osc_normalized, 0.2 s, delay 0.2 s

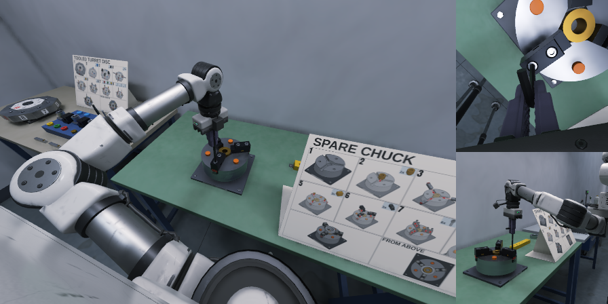R 625 231 252, 0 0 -100, 91 -42 0, 8. Base. Camera 247 29 613, 67 25 -70, 35 -94 0

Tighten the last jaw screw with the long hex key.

[0.008, 0.001, 0.000, 0.000, -0.002, -0.244, 1.00, 0.000, 0.000, 0.000]
